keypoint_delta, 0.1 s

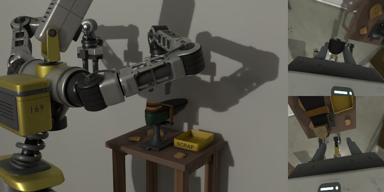R 54 331 1429, 0 100 0, 79 0 -62, 66. L -232 317 1655, 0 100 0, 78 0 -63, 46. Base. Camera 582, 0 24 97, 100 1 0

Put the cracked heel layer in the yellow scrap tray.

R496504509 L500500500492500506508500494 B500500500
